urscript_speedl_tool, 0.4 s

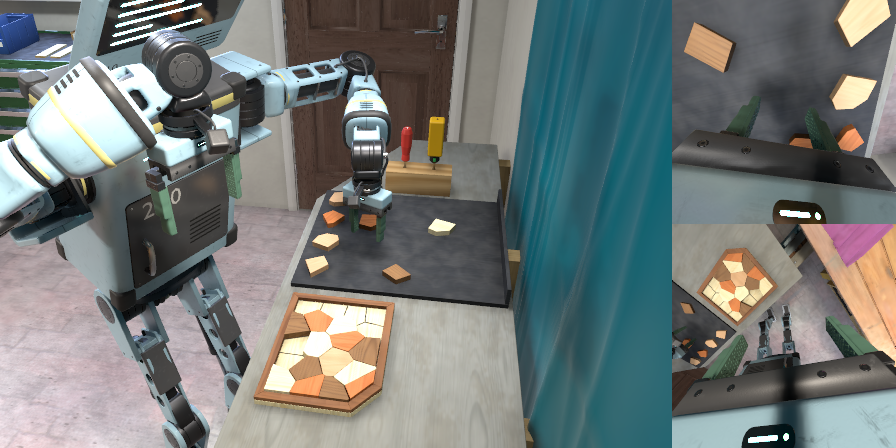R -202 430 702, 0 100 0, -63 0 -78, 110. L 56 803 1174, 1 100 0, -81 1 59, 64. Base. Camera 877, -1 55 83, 100 3 0

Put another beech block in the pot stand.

speedl(in_tool([0.000, 0.000, 0.000, 0.00, 0.00, 0.00]), a=5) # right
rq_move(0) # right
speedl(in_tool([-0.174, 0.114, 0.039, 0.00, 0.02, 0.23]), a=5) # left
rq_move(108) # left
set_base([0.000, 0.000, 0.000])
